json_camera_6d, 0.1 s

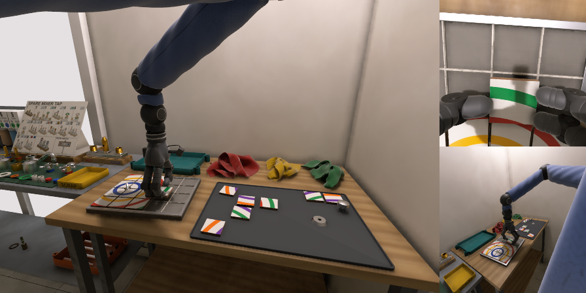R -196 151 702, 2 95 30, -14 30 -95, 46, tips 0 -35 159, 15 34 160, -15 34 160. Base. Camera 390, -1 -96 -29
{"arm": {"position": [-0.196, 0.151, 0.702], "rotation": [0.991, 0.023, -0.135, -0.136, 0.297, -0.945], "gripper": 0.046, "thumb": [0.000, -0.035, 0.159], "index": [0.015, 0.034, 0.160], "middle": [-0.015, 0.034, 0.160]}, "base": [0.000, 0.000, 0.000]}

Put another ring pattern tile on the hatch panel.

{"arm": {"position": [-0.196, 0.154, 0.702], "rotation": [0.989, 0.027, -0.143, -0.145, 0.296, -0.944], "gripper": 0.031, "thumb": [0.000, -0.030, 0.157], "index": [0.015, 0.030, 0.159], "middle": [-0.015, 0.030, 0.159]}, "base": [0.000, 0.000, 0.000]}
